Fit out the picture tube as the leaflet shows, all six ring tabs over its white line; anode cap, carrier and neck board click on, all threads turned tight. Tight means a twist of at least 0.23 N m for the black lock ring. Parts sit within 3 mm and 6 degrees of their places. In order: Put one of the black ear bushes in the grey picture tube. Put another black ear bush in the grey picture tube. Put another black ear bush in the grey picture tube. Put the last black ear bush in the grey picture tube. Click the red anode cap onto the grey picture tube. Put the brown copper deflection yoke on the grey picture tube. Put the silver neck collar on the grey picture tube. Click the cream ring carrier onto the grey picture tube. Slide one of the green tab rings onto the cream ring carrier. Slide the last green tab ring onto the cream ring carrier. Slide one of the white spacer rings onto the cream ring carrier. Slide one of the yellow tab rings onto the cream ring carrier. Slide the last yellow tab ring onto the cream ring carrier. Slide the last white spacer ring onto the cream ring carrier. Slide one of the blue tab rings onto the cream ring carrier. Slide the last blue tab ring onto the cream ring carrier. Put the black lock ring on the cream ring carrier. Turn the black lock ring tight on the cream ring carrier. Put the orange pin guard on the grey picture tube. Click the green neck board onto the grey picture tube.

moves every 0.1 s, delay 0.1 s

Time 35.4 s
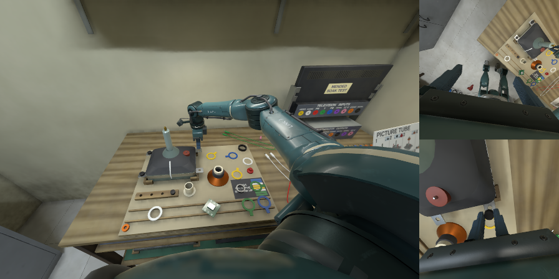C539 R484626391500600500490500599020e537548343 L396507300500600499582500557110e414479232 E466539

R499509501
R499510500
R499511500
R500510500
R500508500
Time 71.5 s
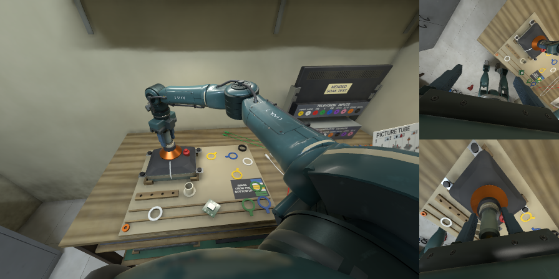C539 R452601371500600500541500591053e520537340 L396508300500600499582500557110e414479232 E466539

R501496500
R502491500
R507487497
R517488492
R527492485e535489507
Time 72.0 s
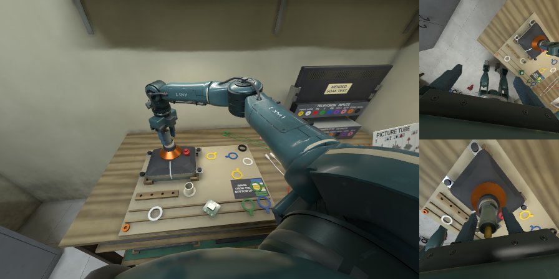C539 R455598370500600500541500591053e522536340 L396508300500600499582500557110e414479232 E466539

R534499478e544489506
R535509470e543497505
R531518466e537504503
R525525464500500500497e530507501
R519530464
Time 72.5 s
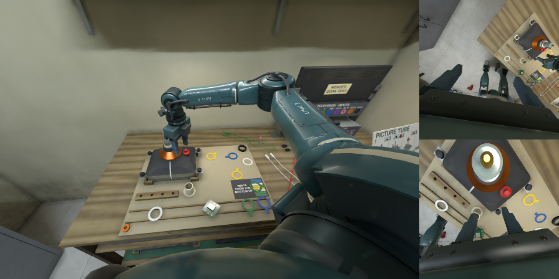C539 R471601356500600500541500591053e542533343 L396508300500600499582500557110e413479232 E466539

R513533464
R508536466
R505538469
R502537473
R500532480
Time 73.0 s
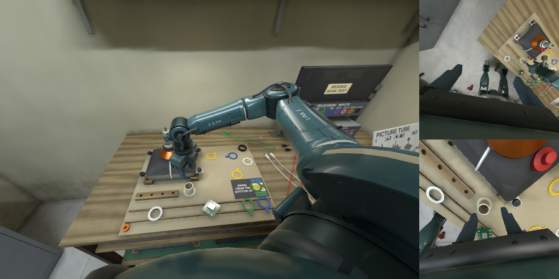C539 R477619339500600500541500591050e548539343 L396508300500600499582500557110e414479232 E466539

R499524489
R500515496
R500507499
hold
hold
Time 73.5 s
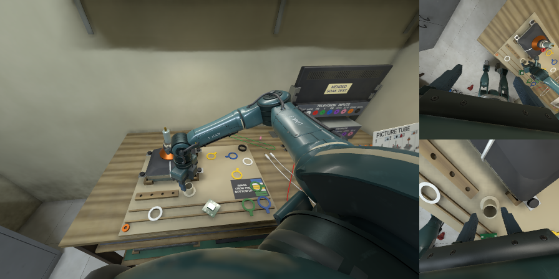C539 R477628334500600500541500591050e546545343 L396508300500600499582500557110e414479232 E466539

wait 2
R502505500
R503511500
R503515500e499503500
R501515500
R500516500
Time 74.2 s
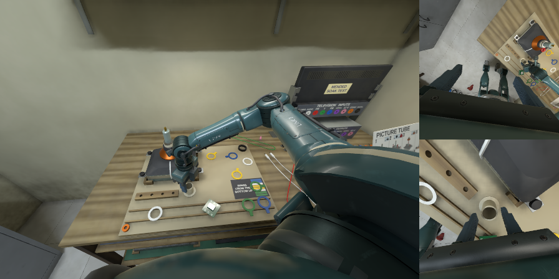C539 R477632334500600500541500591050e546546343 L396508300500600499582500557110e414479232 E466539

R500516500
R500516500
R500515500
R500511500
R500506500
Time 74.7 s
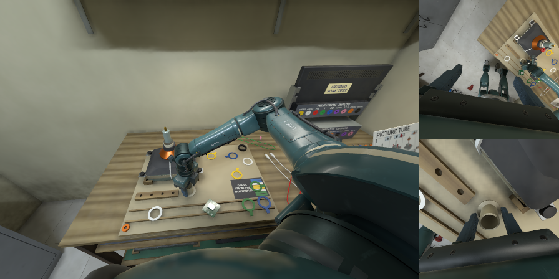C539 R477640334500600500541500591050e544550343 L396508300500600499582500557110e414479232 E466539

hold
R500501500
hold
R500500500500500500460
R500500500500500500460
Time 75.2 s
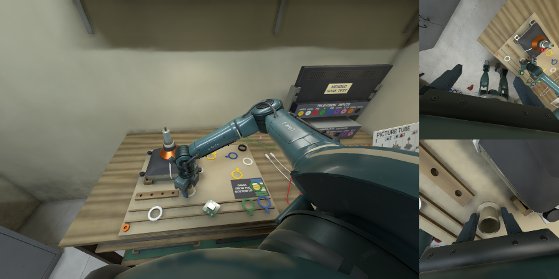C539 R477641334500600500541500591050e543551343 L396508300500600499582500557110e414479232 E466539

R500500500500500500460
R500500500500500500462
hold
hold
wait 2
R500489501
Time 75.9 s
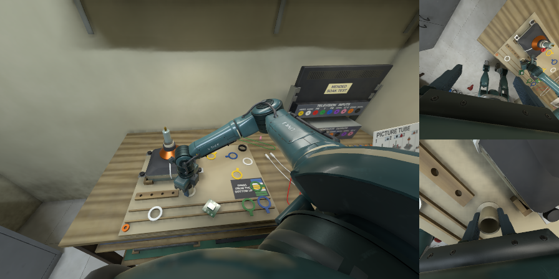C539 R477641334500600500541500591035e543551343 L396508300500600499582500557110e414479232 E466539

R499477502
R496464506
R494456509
R491450513
R490449514e498474500
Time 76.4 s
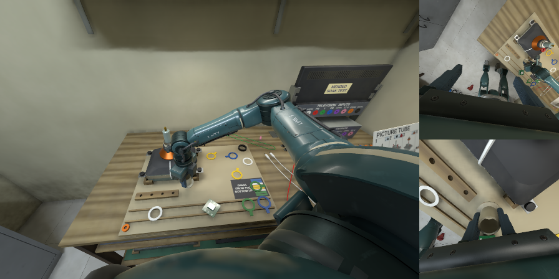C539 R476625337500600500541500591035e546545343 L396508300500600499582500557110e414479232 E466539

R489449516
R488450518
R487451519
R486452521
R485453523
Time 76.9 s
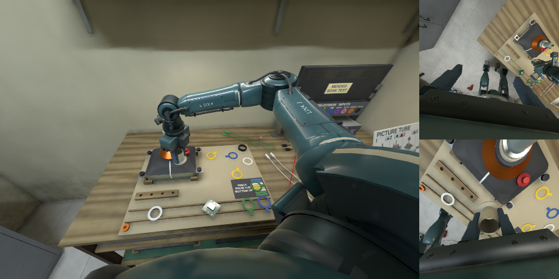C539 R469599346500600500541500591035e544532343 L396507300500600499582500557110e414479232 E466539

R483456525
R481459528
R479464531
R478474532500500500500
R479486531
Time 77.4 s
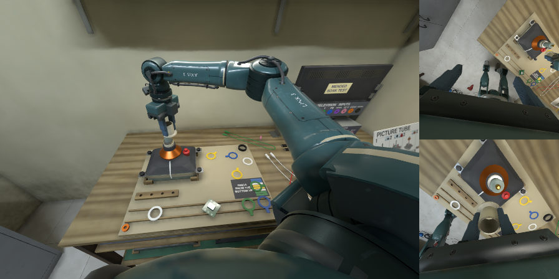C539 R459578361500600500541500591035e533525341 L396507300500600499582500557110e414479232 E466539

R483500526
R488510519
R494516511
R498516504
R500510501
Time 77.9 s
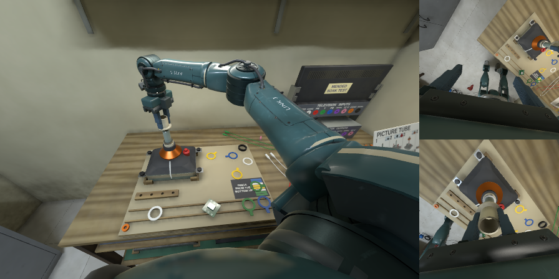C539 R453580371500600500541500591035e521526338 L396507300500600499582500557110e414479232 E466539

hold
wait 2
R500501500
R499503500
R499508500
R500513500
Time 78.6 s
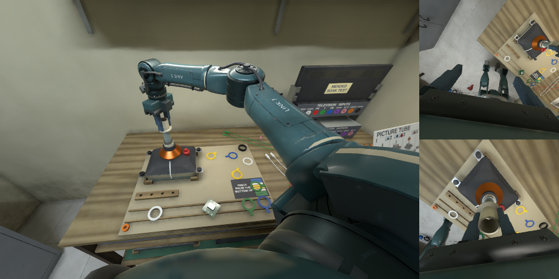C539 R452582371500600500541500591035e520528339 L396507300500600499582500557110e414479232 E466539

R500515500
R500516500
R500515500
R500515500
R500515500
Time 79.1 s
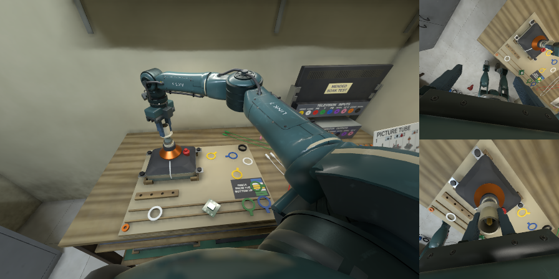C539 R452589371500600500541500591035e521531339 L396507300500600499582500557110e414479232 E466539

R500515500
R499520500
R499521500
R500526500
R500530500e498511501
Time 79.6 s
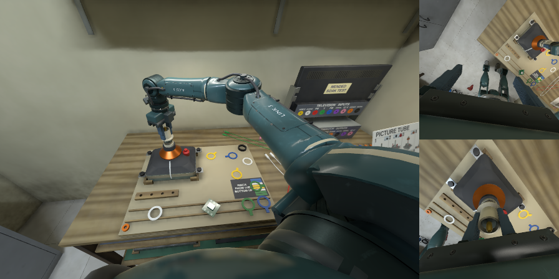C538 R452593372499600501541500591035e520534340 L396507300500600500582500557110e413479233 E466539

R500524500e499506500
hold
R499514500
hold
R499513500
R500509500
